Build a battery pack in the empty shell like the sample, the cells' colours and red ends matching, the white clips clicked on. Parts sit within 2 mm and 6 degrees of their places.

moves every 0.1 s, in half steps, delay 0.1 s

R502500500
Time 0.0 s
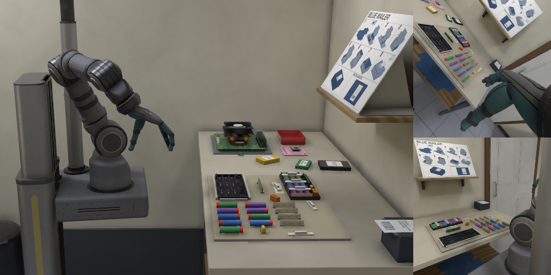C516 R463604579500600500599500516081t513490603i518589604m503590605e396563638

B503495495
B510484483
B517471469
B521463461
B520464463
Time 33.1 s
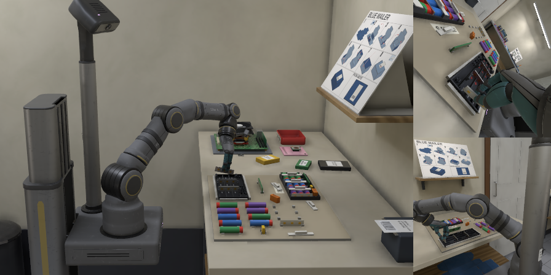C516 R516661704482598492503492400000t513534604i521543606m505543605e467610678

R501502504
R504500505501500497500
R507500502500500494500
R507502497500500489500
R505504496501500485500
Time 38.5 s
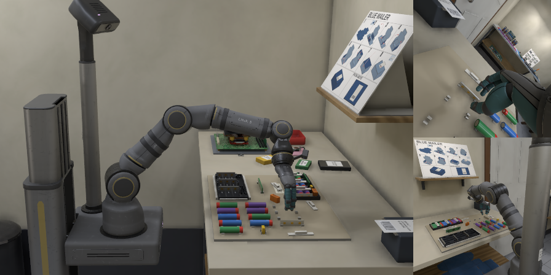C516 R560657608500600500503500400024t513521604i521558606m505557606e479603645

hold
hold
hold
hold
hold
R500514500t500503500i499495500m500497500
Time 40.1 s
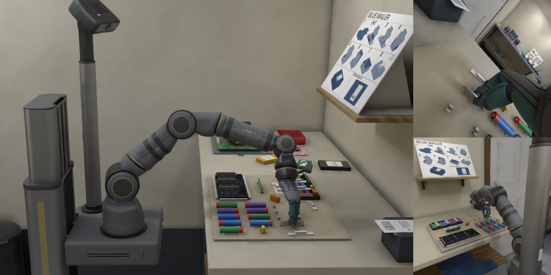C516 R562666604500600500504500400000t513531605i521544606m505544606e481606644

Rt503523489i496487494m499489493
Rt505534479i494481490m498483488
Rt506536476i494480489m497482488
R501494502t505537476i492480489m497482489
R501484502t505536477
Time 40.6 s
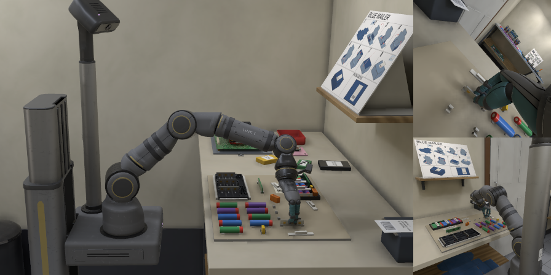C516 R562666604500600500504500400000t513534604i521543606m506543605e482606644

R501470502i492478488m497481488
R498460505
R484454519499500503500
R465456539496500506500
R437464571495500508500i492480489m497480487
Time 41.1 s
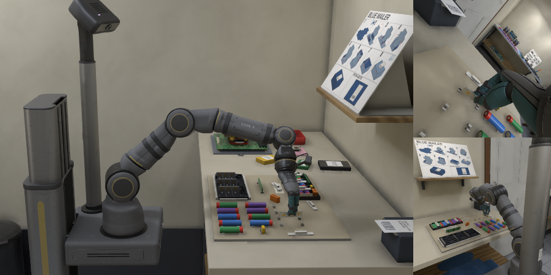C516 R560659606499600499504500400000t512534604i521542605m506543605e480604644

R412476597493498511500
R397486613493498511500
R393494619494500513500
R393500619494500513500
R395504618494500513500
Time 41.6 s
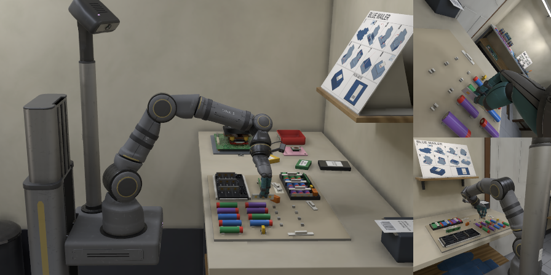C516 R540655629492600495505495400000t512534604i521542605m506543606e465594650

R401510612494500513500
R409514600492500514500
R431524577494500513500
R452532554495500510500
R474526529
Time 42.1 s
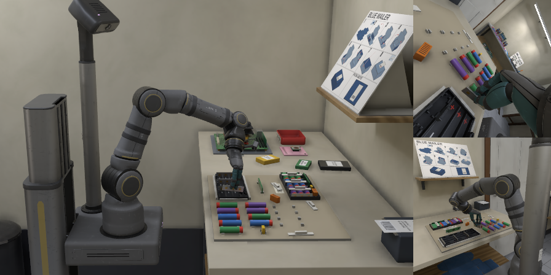C516 R520658650484598489506490401000t512534604i521542605m506543606e455590652

hold
Rt507536477m497480485
hold
hold
R502500499499506503500
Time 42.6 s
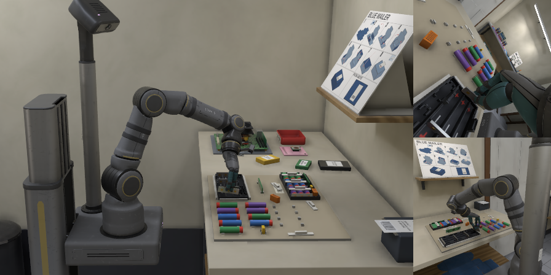C516 R518660653482598489506490401000t512533604i521542605m506543605e455590654

R504500499496516506500
R504502499494520507500
R504506499
R501508497497506503500
R501508497
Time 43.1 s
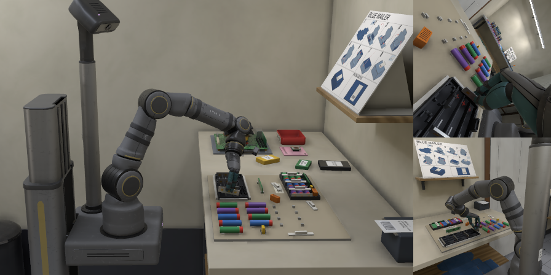C516 R518661653478597488497487401000t512533604i521542605m506543605e458592656

R502506495
R502504493
R504502492501500497500
R507502495500500496500
R507502497501500491500
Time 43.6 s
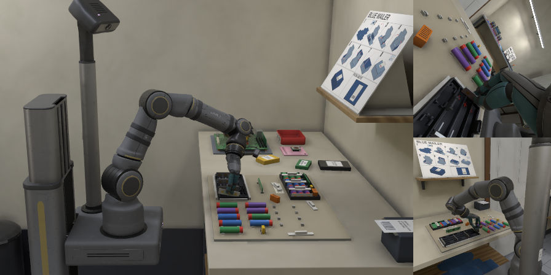C516 R519662652478597488497486401000t512533604i521541605m506543605e459593656

R506504500501500487500
R503504501501500485500
R501506502499500485500
R500506500500500487500
R497508499500500489500
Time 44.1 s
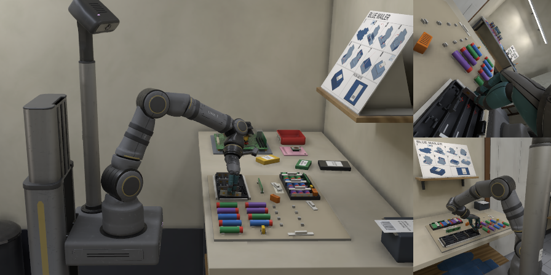C516 R519663652487598487495487401000t512533604i521542605m506543605e457592656

R497508499502500489500
R497506499501500487500
R497502499500500489500
hold
hold
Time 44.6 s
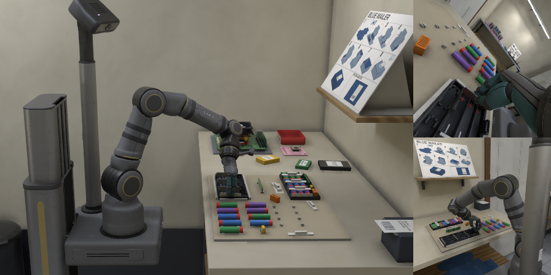C516 R519664652496599488494488401000t512533604i521542605m506543605e454590654

Rt508536477m497479485
hold
hold
Rt504520491i496490495m498489493
Rt499500500i500499500m500499500
Rt500499500i500501500m500501500
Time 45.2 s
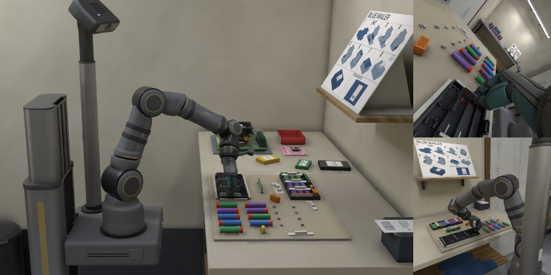C516 R519664652496599488494488401000t513533604i521542606m507543605e454590654

Rt500499500i500501500m499501500
Rt500499499i500502500m500502499
Rt500499499i501506501m500503499
Rt500494500i500510499m499508500
Rt500493500i501514499
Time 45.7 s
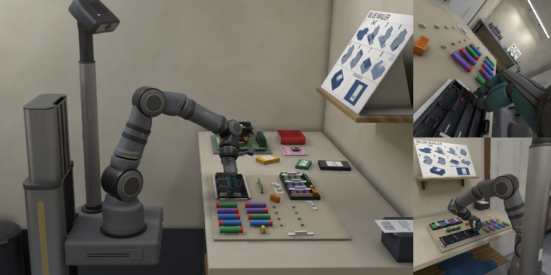C516 R519664652496599488494488401003t512529604i521543606m506546605e454590654

Rt500496500i500512499
Rt500501500i500504500
hold
Ri499497500
R502498499
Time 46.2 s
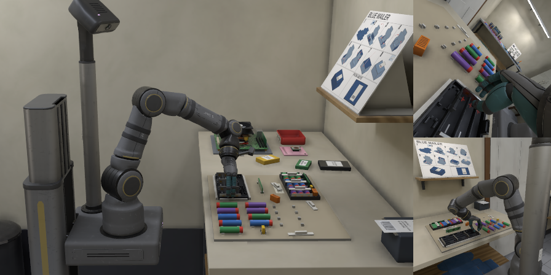C516 R519664652496599488494488401015t512526604i521554605m505553606e454590654

R502496499
R499490498
R499478498
R499472498
R502472499
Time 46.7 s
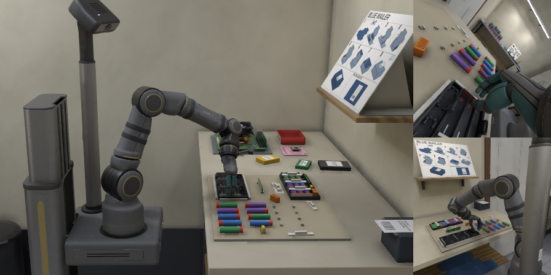C516 R519663652496599488494488401013t512527604i520553605m505553606e454590653

R502480499
hold
R499496498
hold
hold
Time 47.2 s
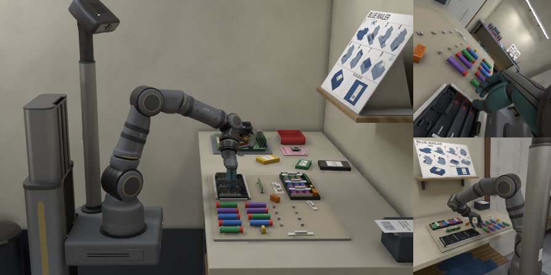C516 R519659652496599488494488401013t512527604i520553605m505553606e453589653

hold
Rt500499501i500501501m500499499
Rt500491502i499510502m499494495
Rt500478502i498524502m499484480
Rt501469500i497531499m499484465
Rt500470497i494527496m501491464
Rt501481497m501499477
hold
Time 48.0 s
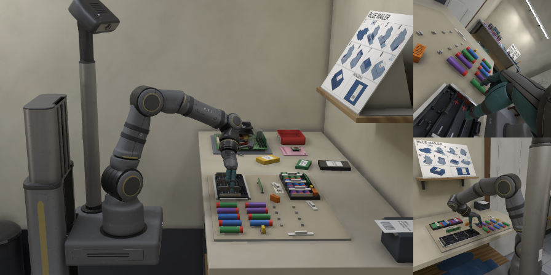C516 R519659652496599488494488401048t513499606i517583606m505535573e453589653

Rm500501497
Ri499503499m500500498
hold
R492500478504496499500t499505501i499494501
R476502441511490496500t500511501i500488501
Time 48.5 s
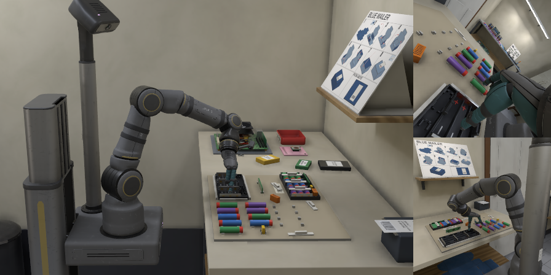C516 R519659652496599488494488401060t513490603i513587604m505537563e453589653

R461504412519486495500t500515501
R458506409519486495500t500512500i500490500
R468506431516490496500t500511500i500490500
R483504461507494497500t500503500i500498500
Rt500511499i500490499m500500499
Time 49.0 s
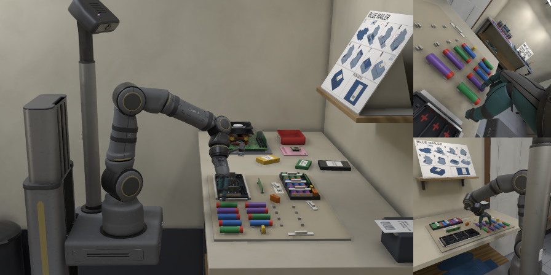C516 R512660638500600499502499400036t513506605i513572606m505536562e440585640

Rt500501500i500499500m500500501
Rt500503500i500496500m500500501
Rt500506499i501492499m500500501
Rt501523495i502476494m500500498
Rt500502500i500497500m500500499
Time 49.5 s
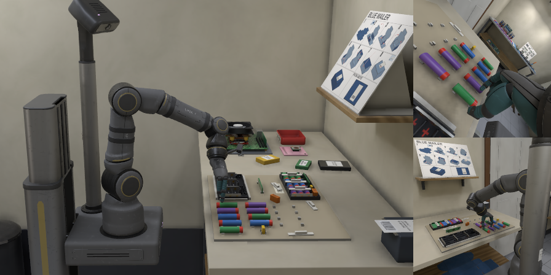C516 R511660636500600500504500400026t513512604i513565605m505536563e438585638

R502500499t499495501i499507501
Rt499489502m500500501
hold
hold
hold
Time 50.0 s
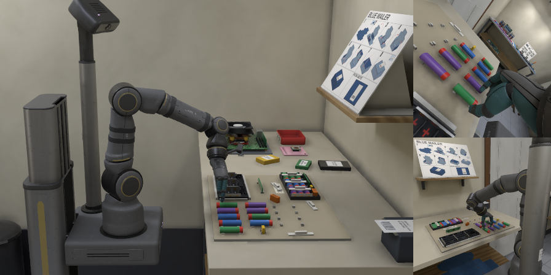C516 R511660636500600500504500400024t512514604i513564605m505536562e438585638

hold
R499516498t500504500i500497500
R499532498501500502500t500506500i500495500
R499538498
R499534498t500505500i500495500
R499520498t500504500i500495500
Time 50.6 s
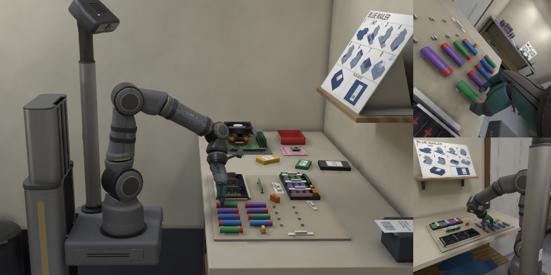C516 R511665636500600500503500400017t512519604i513561605m505536562e440585640

Rt500504500i500495500
R502502499t500504500i500495500
Rt500504500i500495500
Rt500504500i500495500
Rt500504500i500495500
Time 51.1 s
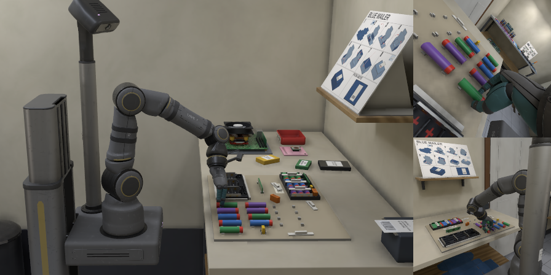C516 R511667636500600500504500400009t513524605i513554605m505536562e441585640

Rt500503499i500497499
Rt501509497i502490497m500500498
Rt502515495i503484494m500500497
Rt502517494i503483493
Rt502518494i503483493m500500497
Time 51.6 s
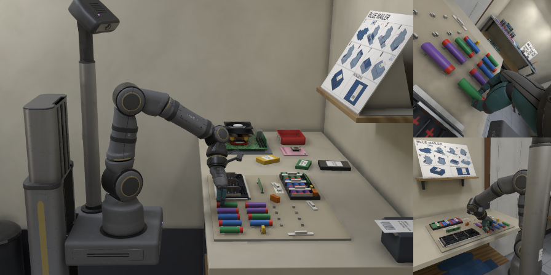C516 R511667636500600500504500400006t513526604i513552605m505537560e441585640

R500498500m500500497
R500492500
R500484500m500500497
R501472497
R503460501500498500500
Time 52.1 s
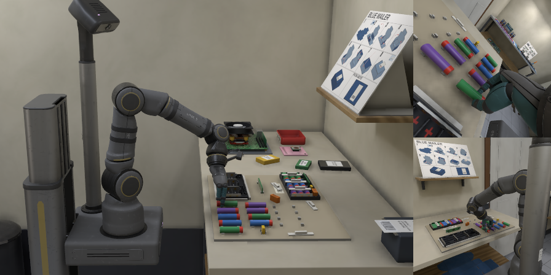C516 R511665636500600500503500400005t513526604i515551605m505537556e440585640

R505452513500484500500m500500498
R507450531501466502500
R513458557499448503500
R518470577500438504500m500501498
R521484590498432505500
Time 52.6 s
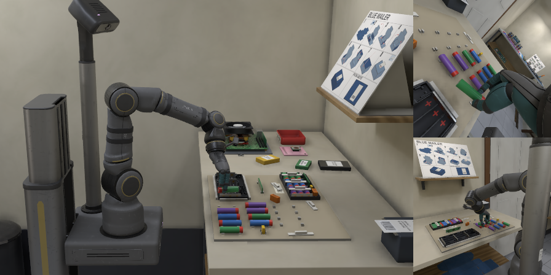C516 R513656642499600500525500403005t513526604i515551605m505537554e436585637

R522494594500430504500
R523498596499428503500
R523500596499428503500
R521500597499430503500
R521500597497430503500t504518494
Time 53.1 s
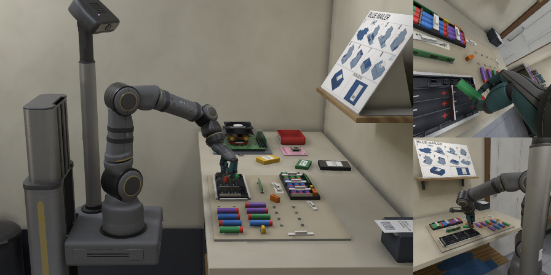C516 R518655666496600496575500434006t513526604i515551605m505538553e437585639

R520500595498430501500
R520502593498430501500
R519506587498430501500
R519510578498432501500
R514520561498442501500
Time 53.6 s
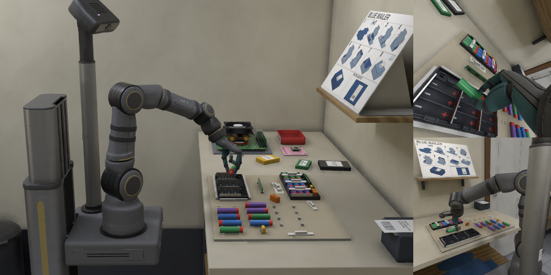C516 R522655684498600492597500477006t514526604i515551605m505538553e439585642

R509524541498454501500
R506520521500474500500
R503510507500488500500
hold
hold
